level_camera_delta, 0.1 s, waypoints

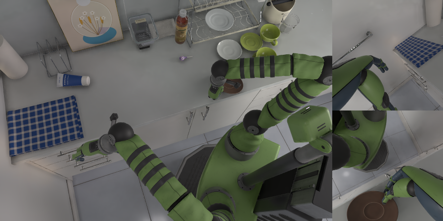R 289 1124 595, 43 75 51, -48 67 -57, 0, tips 13 35 147, 20 49 142, 6 49 143. L -231 972 233, 0 100 0, 99 0 17, 118, tips 15 27 141, 23 -110 144, 6 -110 144. Camera 1177, 2 92 39, 100 -2 0

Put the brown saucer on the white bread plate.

R513474539512480492500t505534493i499482491m499488494 L500500500501502500500
